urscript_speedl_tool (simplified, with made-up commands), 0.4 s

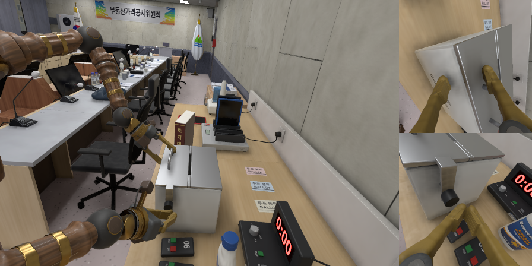R -43 460 442, 55 50 67, 78 -1 -63, 0. L -95 425 717, 73 68 2, 68 -73 2, 59. Camera 607, 3 41 91, 100 -8 0

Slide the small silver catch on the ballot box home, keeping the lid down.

right: speedl(in_tool([0.000, 0.004, 0.002, 0.00, 0.00, 0.00]), a=5)
right: rq_move(255)
left: speedl(in_tool([0.000, 0.000, 0.000, 0.00, 0.00, 0.00]), a=5)
left: rq_move(113)
